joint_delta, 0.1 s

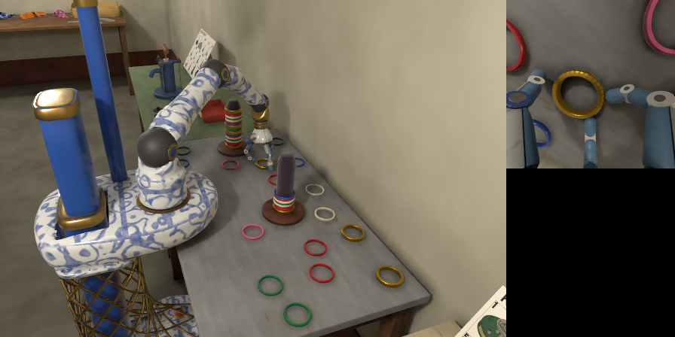R joints -47 63 -11 68 2 55 -55, 505 337 5, 1 -17 -98, -8 98 -17, 79, tips 0 -79 147, 28 16 133, -28 15 132. Torso joints 556. Base. Camera -9 -990 837, 29 80 -52, 95 -33 2

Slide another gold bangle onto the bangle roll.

R500500500499500500500499t500505501i500500500m500500500
